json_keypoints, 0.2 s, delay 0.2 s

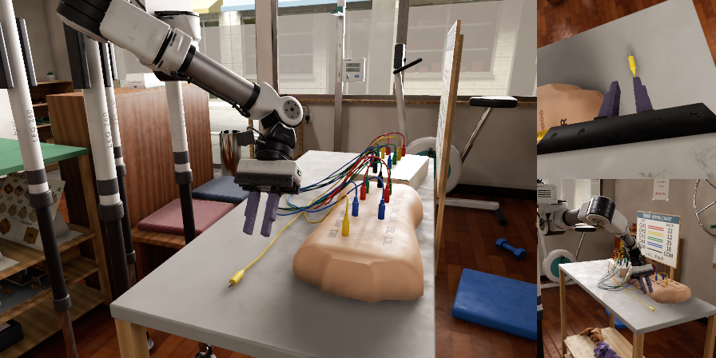R 590 -302 852, 2 -62 -78, -100 3 -5, 22. Base. Camera 847 -860 1130, -37 88 -30, 92 38 -3
{"arm": {"points": [587.4, -227.3, 945.6, 610.9, -302.7, 852.8, 568.5, -301.4, 850.8]}, "base": [0.0, 0.0, 0.000]}

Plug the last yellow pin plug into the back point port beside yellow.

{"arm": {"points": [576.4, -215.2, 912.1, 599.2, -301.5, 829.1, 556.8, -302.2, 829.0]}, "base": [-0.2, -0.1, 0.000]}
